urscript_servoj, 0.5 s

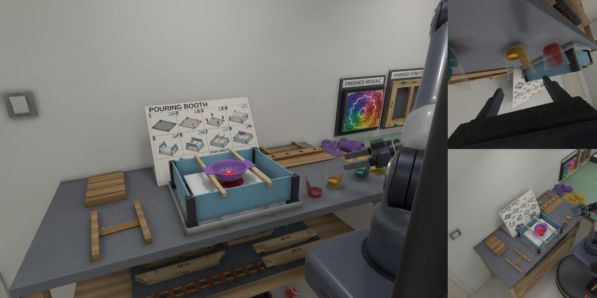R joints 56 46 105 68 77 29, 411 -161 96, 63 68 -38, -73 68 0, 84. Torso joints 499. Base. Camera -238 467 443, 90 -28 -34, -31 -95 -4
servoj([0.9781, 0.7996, 1.8395, 1.1865, 1.3406, 0.5043])
rq_move(59)
set_torso([0.499])
set_base([0.000, 0.000, 0.0000])

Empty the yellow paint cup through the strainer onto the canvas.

servoj([0.9104, 0.9066, 1.8431, 1.2730, 1.2747, 0.4066])
set_base([0.000, 0.000, -0.0001])
